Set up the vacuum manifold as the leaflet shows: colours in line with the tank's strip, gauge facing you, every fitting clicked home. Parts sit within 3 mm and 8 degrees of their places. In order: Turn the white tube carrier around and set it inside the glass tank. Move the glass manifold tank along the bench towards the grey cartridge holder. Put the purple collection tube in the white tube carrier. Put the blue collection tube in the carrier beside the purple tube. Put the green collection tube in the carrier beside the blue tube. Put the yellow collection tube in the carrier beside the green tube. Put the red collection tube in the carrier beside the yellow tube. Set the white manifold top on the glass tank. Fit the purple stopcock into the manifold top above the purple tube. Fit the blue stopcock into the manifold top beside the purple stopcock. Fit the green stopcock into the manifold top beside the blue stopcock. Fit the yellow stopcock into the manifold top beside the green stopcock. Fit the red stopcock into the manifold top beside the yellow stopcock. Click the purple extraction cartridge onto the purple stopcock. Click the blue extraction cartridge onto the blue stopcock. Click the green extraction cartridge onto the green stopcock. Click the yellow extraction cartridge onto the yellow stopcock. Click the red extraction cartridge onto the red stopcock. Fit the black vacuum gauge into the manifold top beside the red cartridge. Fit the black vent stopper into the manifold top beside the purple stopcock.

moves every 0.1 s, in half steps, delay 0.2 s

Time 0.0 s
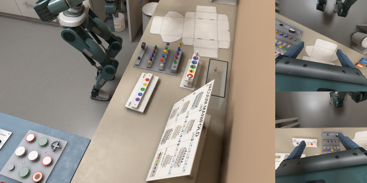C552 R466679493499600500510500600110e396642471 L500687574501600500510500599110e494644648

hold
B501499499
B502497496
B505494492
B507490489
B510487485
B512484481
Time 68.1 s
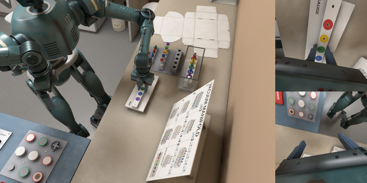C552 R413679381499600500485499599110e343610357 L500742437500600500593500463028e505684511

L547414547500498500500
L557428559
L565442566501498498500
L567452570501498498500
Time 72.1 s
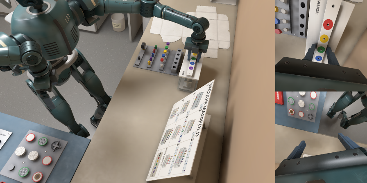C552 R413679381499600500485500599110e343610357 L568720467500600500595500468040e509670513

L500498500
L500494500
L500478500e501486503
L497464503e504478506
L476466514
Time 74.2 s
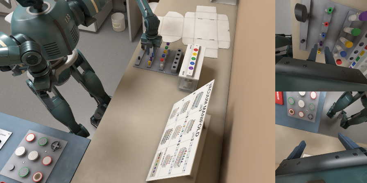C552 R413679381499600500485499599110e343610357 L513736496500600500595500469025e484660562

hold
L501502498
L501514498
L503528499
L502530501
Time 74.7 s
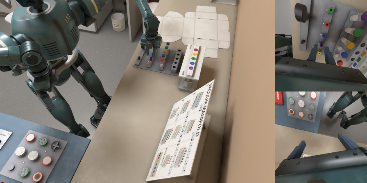C552 R413679381499600500485500599110e343610357 L513736496500600500595500469025e484660562

L502526501
L500514500
hold
hold
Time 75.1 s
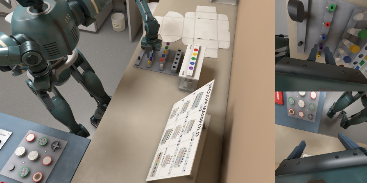C552 R413679381499600500485500599110e343610357 L513742496500600500595500469025e486662561

L500500500500500500475
hold
hold
hold
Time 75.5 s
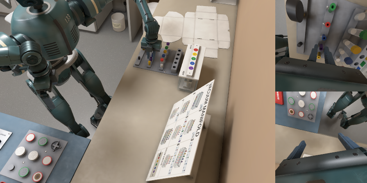C552 R413679381499600500485500599110e343610357 L513743496500600500595500469018e486662561

hold
hold
L501478498
L504452495
L518426484
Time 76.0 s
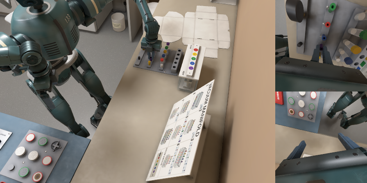C552 R413679381499600500485500599110e343610357 L513743496500600500595500469012e486662561

L534414469
L551418450
L562432440e550522443
L572446433e557518427
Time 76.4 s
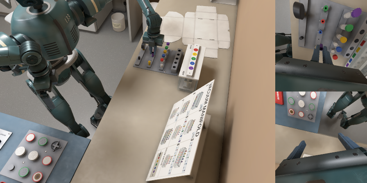C552 R413679381499600500485500599110e343610357 L517728493500600500595500469012e487661560

L578454428501502498500
L577464425
L580468424
L582472425
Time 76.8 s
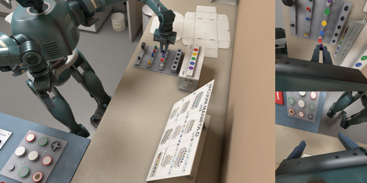C552 R413679381499600500485500599110e343611357 L532716479499600500595501468012e498666546

L583474423
L580478424
L578482428
L563494443500500496500
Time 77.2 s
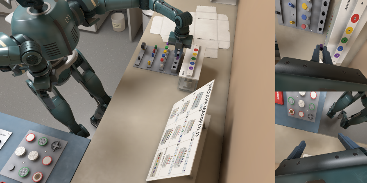C552 R413679381499600500485500599110e343611357 L551708461499600500595501468012e508667518

L541506463
L523508484
hold
hold
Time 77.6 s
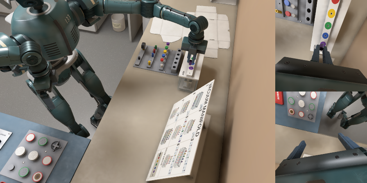C552 R413679381499600500485500599110e343611357 L561707451499600500595501468012e510665504

hold
hold
L498510499
L499518497
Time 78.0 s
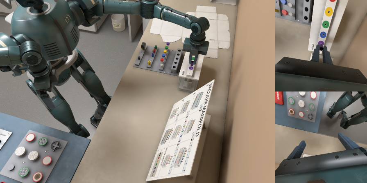C552 R413679381499600500485500599110e343611357 L562708450500600500595500468012e510665503

L501518498
L500514500
hold
L500504500
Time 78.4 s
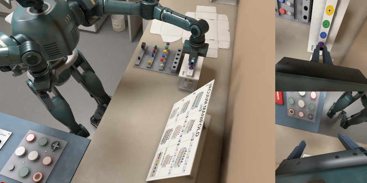C552 R413679381499600500485500599110e343611357 L562711450500600500595500468012e510666503

hold
hold
L500514500
L500526500
L500524500
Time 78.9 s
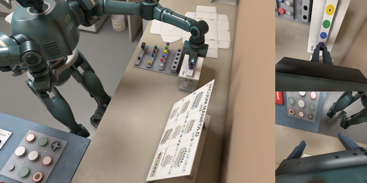C552 R413679381499600500485500599110e343611357 L562712450500600500595500468012e510666503

hold
hold
hold
L500512500
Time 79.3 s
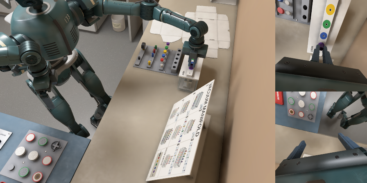C552 R413679381499600500485500599110e343611357 L562712450501600500595499468012e509667503

L500502500502500501513
L500500500
hold
hold
L500498500
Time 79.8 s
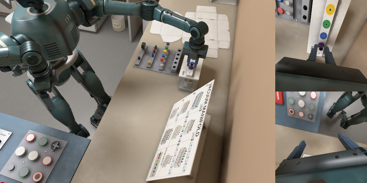C552 R413679381499600500485499599110e343611357 L562713450500600501595500468025e509667503

L500498500
L500494500
L499482502
L495472506e502482510
L480476524
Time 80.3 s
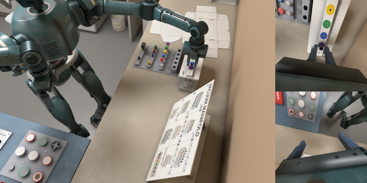C552 R413679381499600500485500599110e343611357 L562712450500600500595500468025e509667503

L463488543499500502500
L448508562
L439520573
L433528580
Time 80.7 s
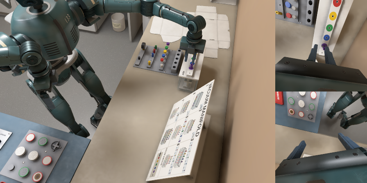C552 R413679381499600500485499599110e343610357 L558707455500600500595500468025e509665511

L434532578
L434536578
L435536576
L437536577
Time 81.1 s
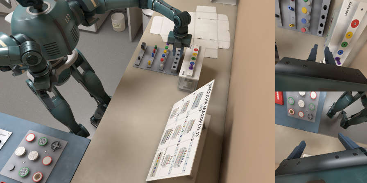C552 R413679381499600500485499599110e343610357 L545713471501600500595499468025e504668533

L437536577
L437540577
L439544573499498502500
L440550570
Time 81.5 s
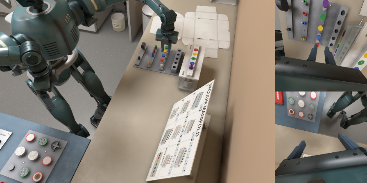C552 R413679381499600500485499599110e343610357 L531720487501600500595499468025e494665552

L448552562
L463548543
L480538524
L493522510
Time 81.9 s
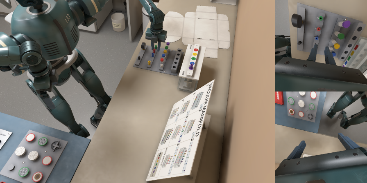C552 R413679381499600500485499599110e343610357 L519731501501600500595500469025e482658564

L498508504
hold
hold
L500514500
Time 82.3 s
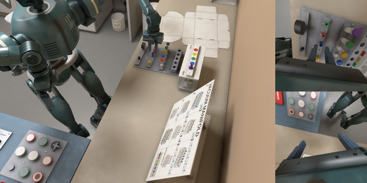C552 R413679381499600500485500599110e343610357 L516736505500600500595500469025e480656566

L500528500
L500532500
L500526500
L497516501
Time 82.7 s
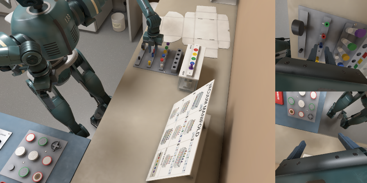C552 R413679381499600500485500599110e343610357 L516740505500600500595500469025e481657565

hold
L500500500
L501500498500500500475
hold
hold
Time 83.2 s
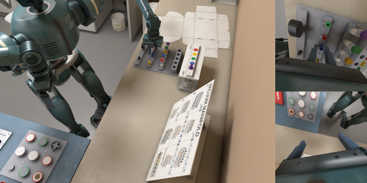C552 R413679381499600500485500599110e343610357 L516743505500600500595500469025e482658565

hold
hold
hold
hold
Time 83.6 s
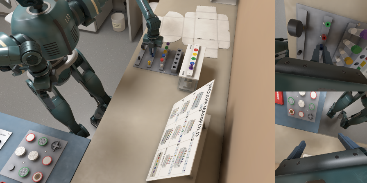C552 R413679381499600500485500599110e343610357 L516743505500600500595500469012e482658564

hold
L502476501
L505450498
L518426484
L533416466
L551420450
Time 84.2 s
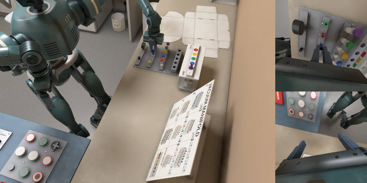C552 R413679381499600500485500599110e343610357 L517736504500600500595500469012e481657565

L562434440
L572446432500502500500e563534432
L577456427
L580462424
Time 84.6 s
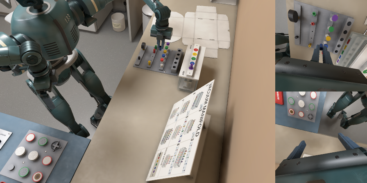C552 R413679381499600500485500599110e343610357 L528720493500600500595500469012e488662559

L578472423
L580474424
L581474422
L581478422
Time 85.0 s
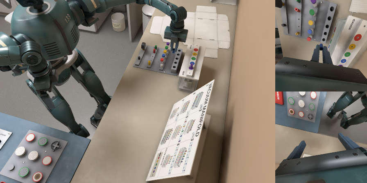C552 R413679381499600500485500599110e343610357 L545712477499600500595501468012e501667541

L578484428502500496500e527482387
L563496443
L541504462
L521508483
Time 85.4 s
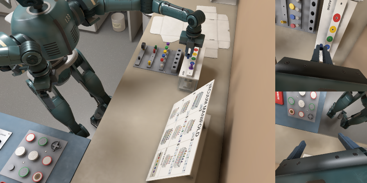C552 R413679381499600500485500599110e343610357 L561707462499600500595501468012e509666516

L508504497
hold
hold
hold
